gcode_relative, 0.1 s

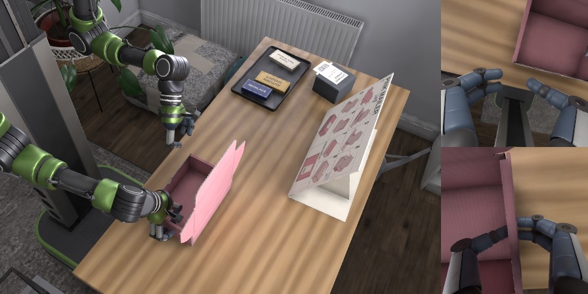R 505 -85 829, 27 0 -96, 0 -100 0, 4, tips 0 -11 128, 12 10 130, -12 10 130. L 403 141 942, 24 4 -97, 17 -99 0, 35, tips 0 27 129, 12 -25 131, -12 -25 131. Base. Camera 850 -451 1900, -28 53 -80, 86 51 3

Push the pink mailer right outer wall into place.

T1 G91 G1 X0.0 Y0.0 Z0.0 A0.0 B0.0 C0.0 S0.0
